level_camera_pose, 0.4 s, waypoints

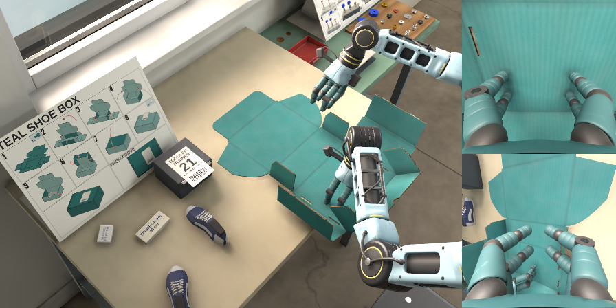R 262 954 928, -39 90 -21, 59 42 69, 18, tips 19 -18 129, 19 16 129, -19 18 129, -19 -16 129. L 318 1070 704, 0 100 0, 69 0 73, 91, tips 18 54 131, 19 -54 131, -19 -53 131, -19 53 131. Base. Camera 1866, 1 79 61, 100 -1 0
R566738482461590479559542569018t500500500i500500500m500500500r500500500 L579767426500600500569500573091t500500500i500500500m500500500r500500500 B500500500

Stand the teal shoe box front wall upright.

R567757491473595517567506574029t500495502i500506502m500504502r500494502 L578770427500600500569500573091r500500501
